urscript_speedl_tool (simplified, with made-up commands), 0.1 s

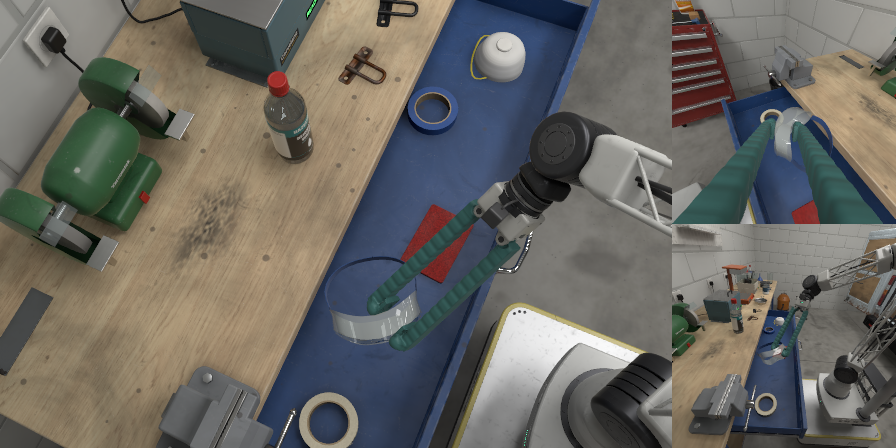R 22 1099 253, -59 71 -38, -53 2 85, 42. Camera 1329, -6 93 36, 100 7 0

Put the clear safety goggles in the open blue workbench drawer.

speedl(in_tool([-0.153, -0.014, 0.097, 0.37, 0.17, -0.30]), a=5)
rq_move(206)
